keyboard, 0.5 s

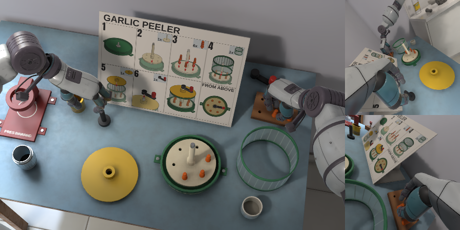R 308 1329 635, -1 100 0, -48 0 88, 17, tips 21 38 153, 30 76 155, 6 76 155. L -233 1233 605, 1 100 0, -100 1 8, 32, tips 22 -32 153, 30 -84 154, 6 -85 154. Camera 1387, 0 91 42, 100 0 0

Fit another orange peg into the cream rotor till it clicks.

R> f12 x15 thumb 0 6 0 index 0 -8 0 middle 0 -8 0 L> x1
